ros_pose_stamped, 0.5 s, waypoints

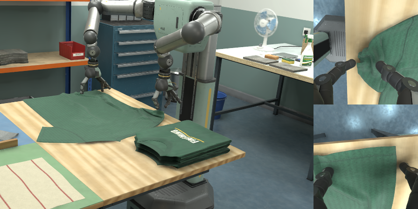R 412 -314 17, -1 -1 -100, -100 0 1, 119, tips 0 -69 144, 23 101 131, 0 69 146, -23 103 129. L 292 170 60, 0 1 -100, 100 1 0, 35, tips 0 27 145, 23 -103 129, 0 -26 147, -23 -102 129. Base. Camera 1603 1670 733, -61 -72 -32, -78 63 8
right_pose: {position: {x: 0.4122, y: -0.3143, z: 0.0170}, orientation: {x: 0.706, y: -0.708, z: 0.000, w: 0.007}}
right_gripper: {position: 0.1195}
right_thumb: {thumb_x: 0.0000, thumb_y: -0.0686, thumb_z: 0.1437}
right_index: {index_x: 0.0230, index_y: 0.1011, index_z: 0.1306}
right_middle: {middle_x: 0.0000, middle_y: 0.0686, middle_z: 0.1458}
right_ring: {ring_x: -0.0230, ring_y: 0.1026, ring_z: 0.1291}
left_pose: {position: {x: 0.2917, y: 0.1703, z: 0.0601}, orientation: {x: -0.704, y: -0.710, z: -0.002, w: 0.003}}
left_gripper: {position: 0.0354}
left_thumb: {thumb_x: 0.0000, thumb_y: 0.0275, thumb_z: 0.1445}
left_index: {index_x: 0.0230, index_y: -0.1027, index_z: 0.1289}
left_middle: {middle_x: 0.0000, middle_y: -0.0257, middle_z: 0.1465}
left_ring: {ring_x: -0.0230, ring_y: -0.1024, ring_z: 0.1290}
base: {forward: 0.0000, left: 0.0000, turn_left: 0.000}

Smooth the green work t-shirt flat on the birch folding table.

right_pose: {position: {x: 0.4042, y: -0.3150, z: 0.0127}, orientation: {x: 0.706, y: -0.708, z: 0.001, w: 0.005}}
right_gripper: {position: 0.1261}
right_thumb: {thumb_x: 0.0000, thumb_y: -0.0755, thumb_z: 0.1442}
right_index: {index_x: 0.0230, index_y: 0.1032, index_z: 0.1285}
right_middle: {middle_x: 0.0000, middle_y: 0.0718, middle_z: 0.1467}
right_ring: {ring_x: -0.0230, ring_y: 0.1023, ring_z: 0.1294}
left_pose: {position: {x: 0.2918, y: 0.1701, z: 0.0602}, orientation: {x: -0.704, y: -0.710, z: -0.002, w: 0.003}}
left_gripper: {position: 0.0359}
left_thumb: {thumb_x: 0.0000, thumb_y: 0.0273, thumb_z: 0.1446}
left_index: {index_x: 0.0230, index_y: -0.1026, index_z: 0.1282}
left_middle: {middle_x: 0.0000, middle_y: -0.0260, middle_z: 0.1466}
left_ring: {ring_x: -0.0230, ring_y: -0.1033, ring_z: 0.1291}
